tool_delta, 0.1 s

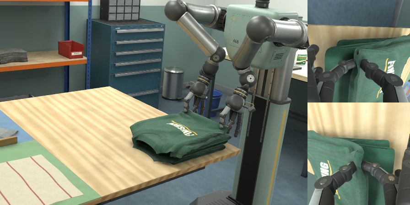R 210 633 1796, -40 86 -32, 66 51 54, 3, tips 0 -11 144, 23 87 141, 0 10 146, -23 77 145. L 351 631 1619, -40 86 -32, -67 -51 -54, 2, tips 0 10 144, 23 -78 145, 0 -9 146, -23 -77 145. Base. Camera 733, 2 32 95, 100 -8 0

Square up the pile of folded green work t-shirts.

R500504505502500500497t500518491i500501499m500471484r500500500 L499497505498501499498t500483491i500500500m500528484r500499500 B500500500
